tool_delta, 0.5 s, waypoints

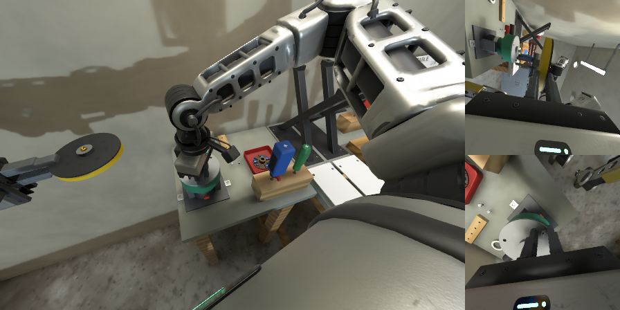R -79 349 233, 0 100 0, -21 0 -98, 21. L -353 241 193, 90 0 43, 0 -100 0, 13. Base. Head -30 48. Camera 502, 0 74 67, 100 0 0

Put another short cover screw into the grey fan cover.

R512470466500500489500 L500500500500500500487 B500500500
